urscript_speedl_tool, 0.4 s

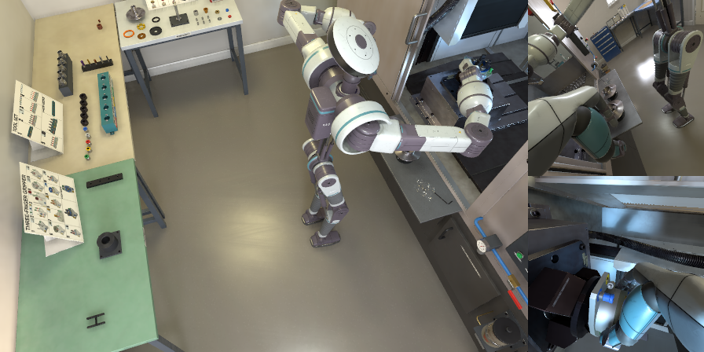R 1086 1504 1599, 83 46 33, -36 -1 93, 88, tips 24 6 154, 31 114 155, 6 116 155. L 529 1605 1705, 2 100 1, -34 -1 94, 19, tips 22 -31 153, 23 -85 155, 9 -55 93. Base. Camera 1805, -4 84 53, 100 5 0

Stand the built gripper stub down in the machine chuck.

speedl(in_tool([0.000, 0.000, 0.002, 0.00, 0.00, 0.00]), a=5) # right
rq_move(45) # right
set_thumb([0.000, -0.020, 0.000]) # right
set_index([0.000, 0.018, 0.000]) # right
set_middle([0.000, 0.018, 0.000]) # right
speedl(in_tool([0.000, 0.000, 0.000, 0.00, 0.00, 0.00]), a=5) # left
rq_move(214) # left
set_thumb([0.000, 0.000, 0.000]) # left
set_index([0.000, 0.000, 0.000]) # left
set_middle([0.000, 0.000, 0.000]) # left
set_base([0.000, 0.000, 0.000])
